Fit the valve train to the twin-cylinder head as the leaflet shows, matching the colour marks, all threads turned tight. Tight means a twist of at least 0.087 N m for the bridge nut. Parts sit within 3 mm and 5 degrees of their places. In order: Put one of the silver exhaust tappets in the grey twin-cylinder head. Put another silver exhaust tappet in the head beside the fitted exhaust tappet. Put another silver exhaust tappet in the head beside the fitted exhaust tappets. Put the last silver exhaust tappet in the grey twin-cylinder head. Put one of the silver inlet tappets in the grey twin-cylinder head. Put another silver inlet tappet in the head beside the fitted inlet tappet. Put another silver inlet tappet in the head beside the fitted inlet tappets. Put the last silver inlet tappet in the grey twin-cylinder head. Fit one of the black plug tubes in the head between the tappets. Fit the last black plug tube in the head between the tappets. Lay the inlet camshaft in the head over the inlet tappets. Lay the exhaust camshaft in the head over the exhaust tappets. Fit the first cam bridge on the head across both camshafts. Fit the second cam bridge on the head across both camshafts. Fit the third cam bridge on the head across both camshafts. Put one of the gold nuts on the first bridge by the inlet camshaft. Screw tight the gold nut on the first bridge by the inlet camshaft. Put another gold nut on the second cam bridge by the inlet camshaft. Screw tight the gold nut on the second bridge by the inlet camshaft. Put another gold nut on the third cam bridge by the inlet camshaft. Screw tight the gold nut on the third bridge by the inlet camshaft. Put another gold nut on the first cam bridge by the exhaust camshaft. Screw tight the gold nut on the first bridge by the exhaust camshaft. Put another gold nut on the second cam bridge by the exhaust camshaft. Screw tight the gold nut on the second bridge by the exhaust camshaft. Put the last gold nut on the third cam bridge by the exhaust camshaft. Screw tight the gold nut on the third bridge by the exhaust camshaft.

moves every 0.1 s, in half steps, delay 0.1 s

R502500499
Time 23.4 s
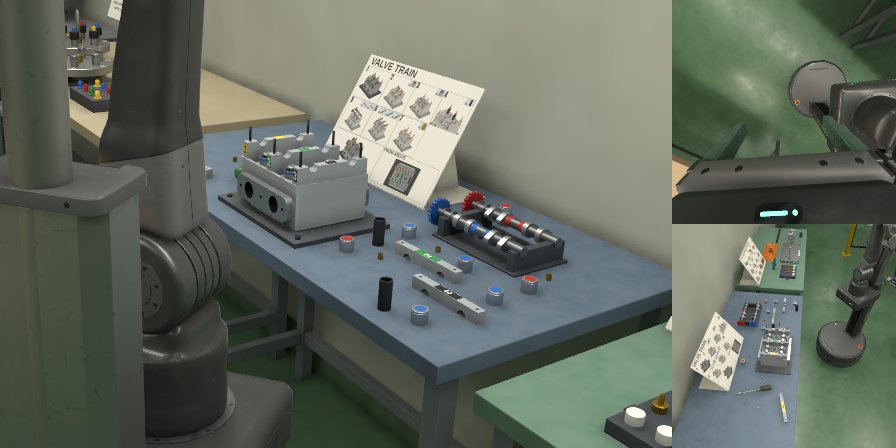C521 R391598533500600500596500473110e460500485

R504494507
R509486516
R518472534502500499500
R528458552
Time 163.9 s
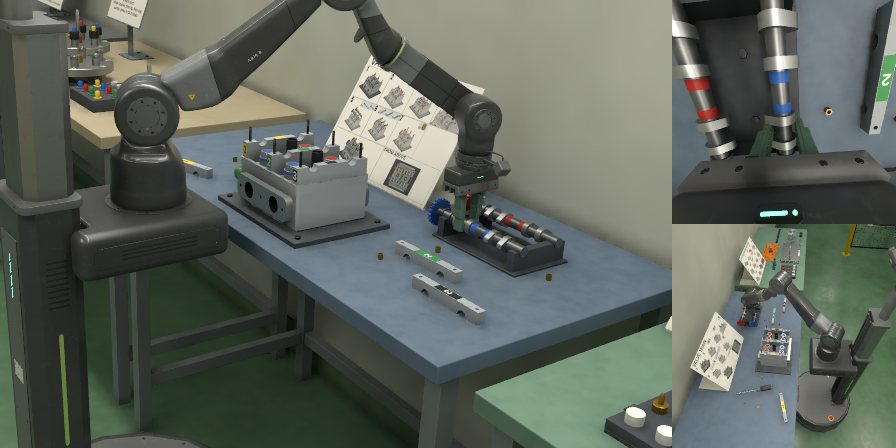C521 R577667677500600500418500443030e506548681

hold
R498498499
R498498499500500500470
hold
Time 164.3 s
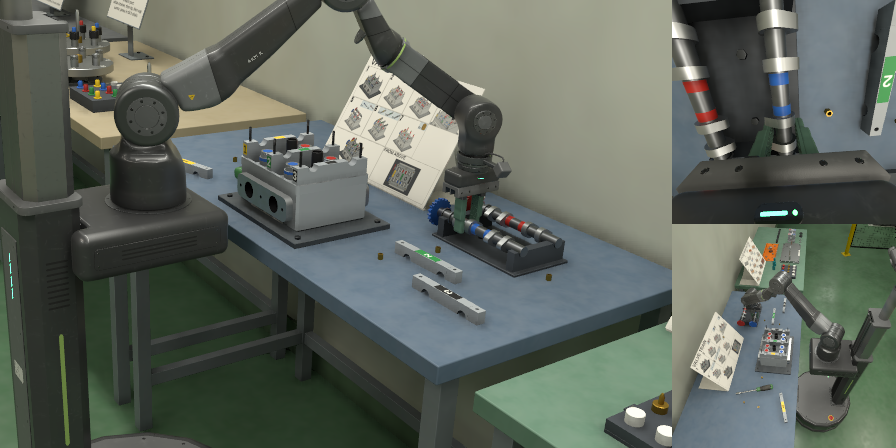C521 R577667677500600500418500443030e506548681

hold
hold
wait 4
R497486501
R497470501
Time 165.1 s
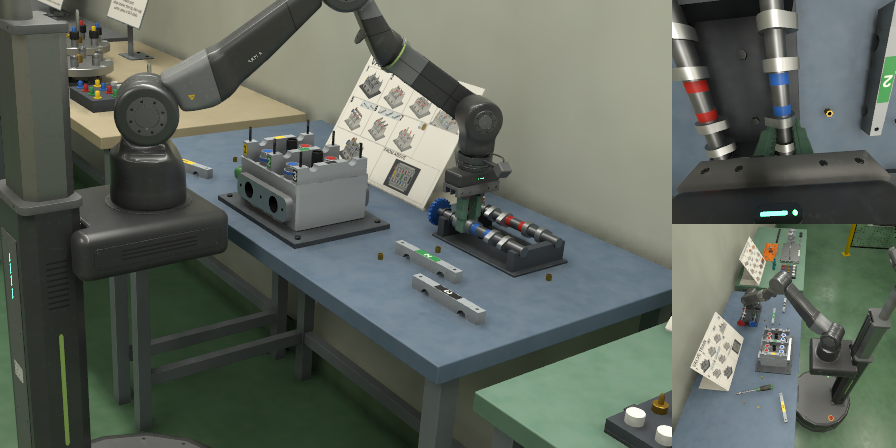C521 R577667677500600500418500443022e506548681

R496440499
R494416501
R488394504
R477388509
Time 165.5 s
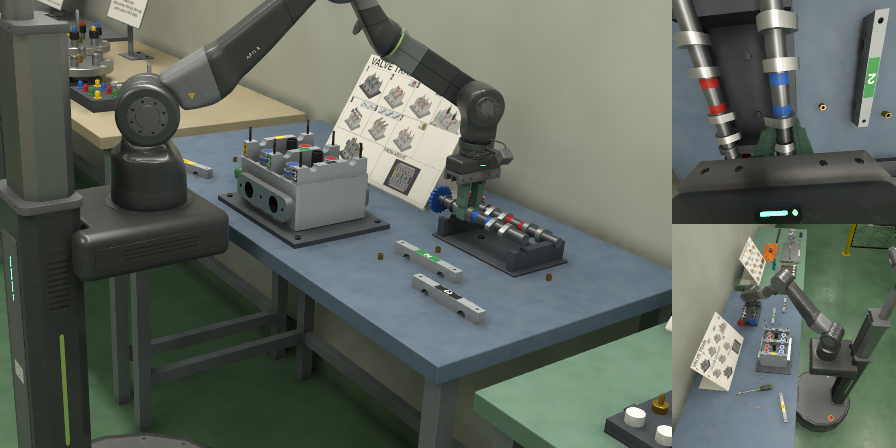C521 R576655677499600501418500443022e500539679

R462390514
R447400518
R435408522
R426418525
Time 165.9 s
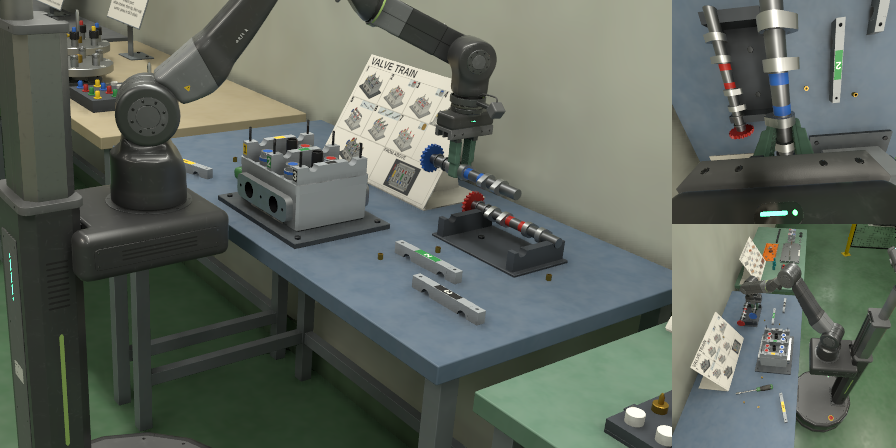C521 R569636680499600500418500443022e490529679

R416428529497500501500
R413438531
R407448532
R403456534
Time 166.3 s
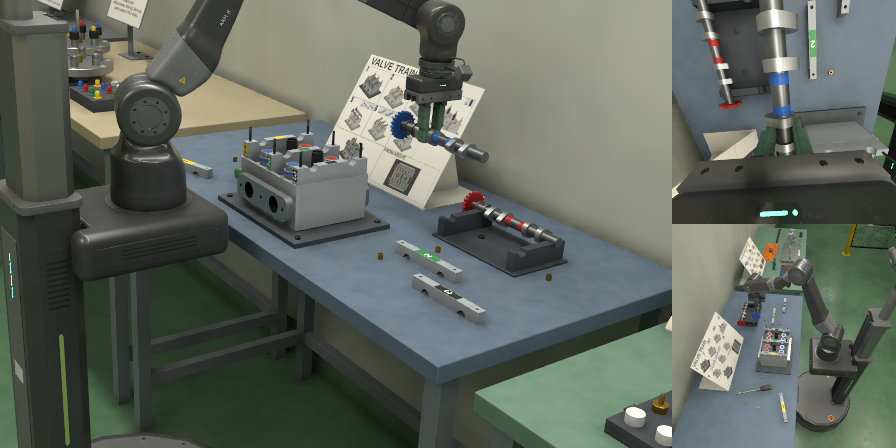C521 R550621687499600500418499443022e468514680

R400462535
R399470537
R398476536
R398482536499500502500
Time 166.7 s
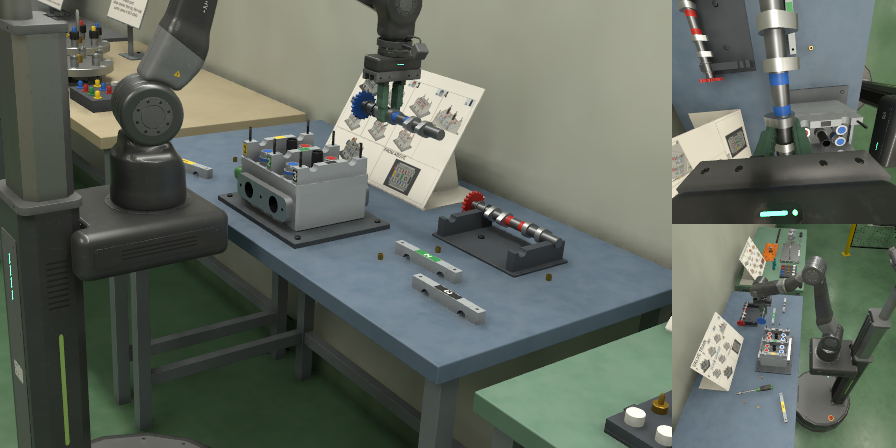C521 R531615693499600500418499443022e454508679

R398488536
R396494537
R395500536
R398504536497500501500
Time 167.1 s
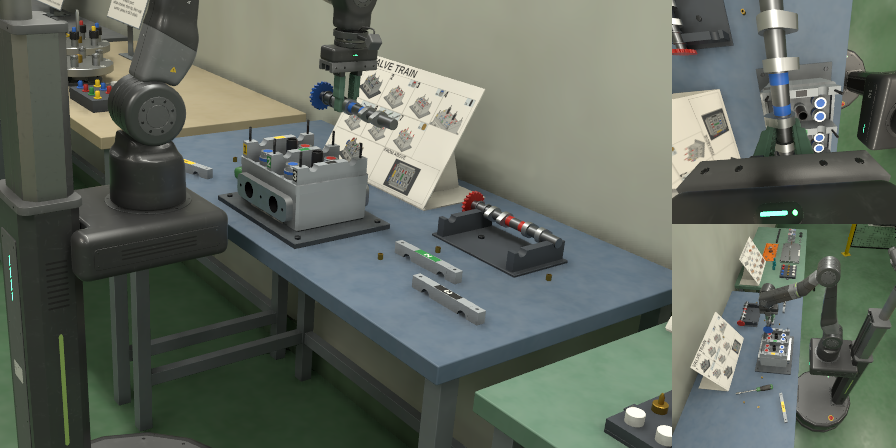C521 R507614702498600499418498443022e434502675

R400512535
R401520533
R405532531
R416542529
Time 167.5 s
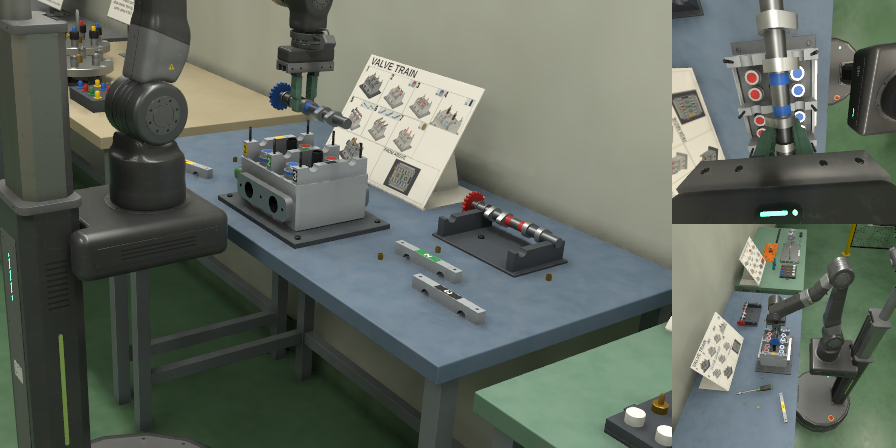C521 R485619710498600499418498443022e426501672

R445552519
R472556510
R491544503
R498524499
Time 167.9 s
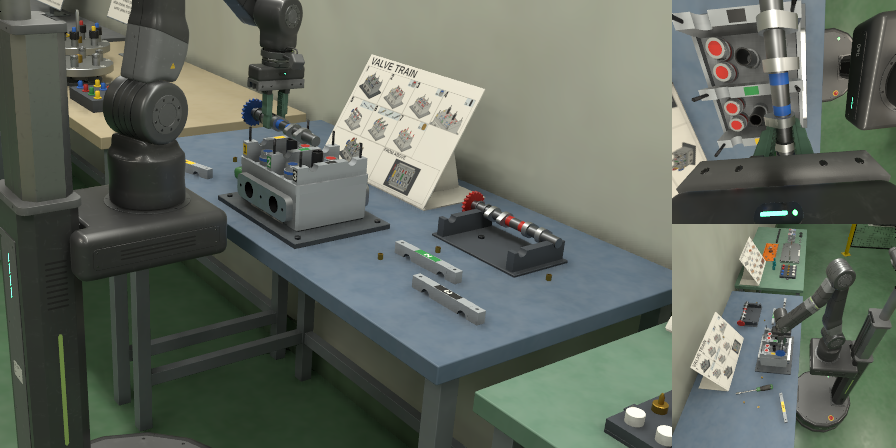C521 R475630713498600499418498443022e428502677

R499508497
R498502496
hold
hold
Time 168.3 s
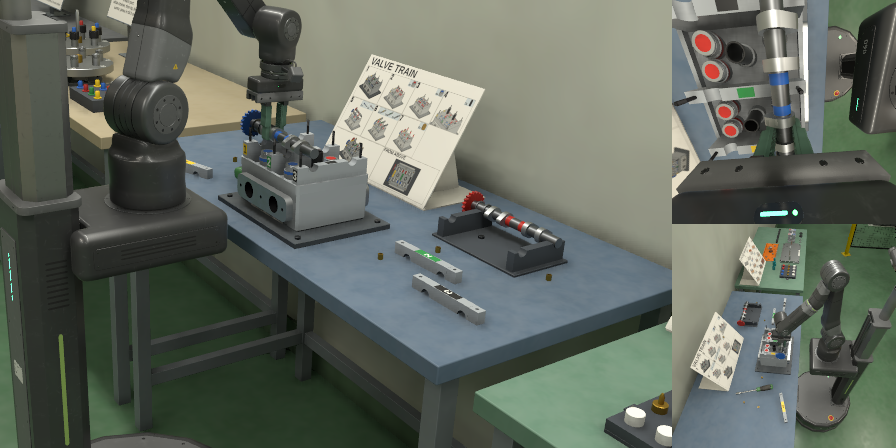C521 R475634713498600499418497443022e431502681

R500494500
hold
hold
hold
